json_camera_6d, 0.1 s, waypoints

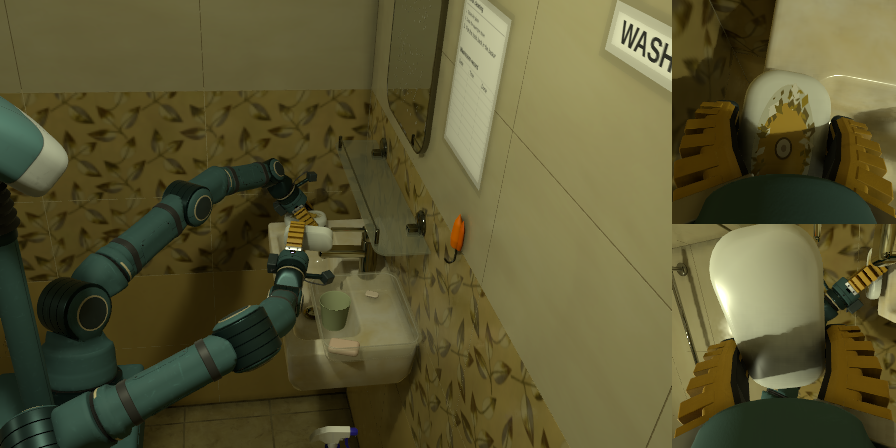R -90 34 1669, 11 -69 72, -3 72 69, 59. L -75 -16 2040, 56 63 53, 19 53 -83, 66. Camera 1092, 5 -85 -53
{"right": {"position": [-0.090, 0.034, 1.669], "rotation": [0.994, 0.095, -0.056, -0.029, 0.720, 0.694], "gripper": 0.059}, "left": {"position": [-0.075, -0.016, 2.040], "rotation": [0.806, -0.565, -0.176, 0.189, 0.528, -0.828], "gripper": 0.066}}

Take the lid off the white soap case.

{"right": {"position": [-0.090, 0.034, 1.669], "rotation": [0.994, 0.096, -0.053, -0.034, 0.729, 0.684], "gripper": 0.034}, "left": {"position": [-0.074, -0.003, 2.050], "rotation": [0.806, -0.565, -0.176, 0.189, 0.528, -0.828], "gripper": 0.031}}
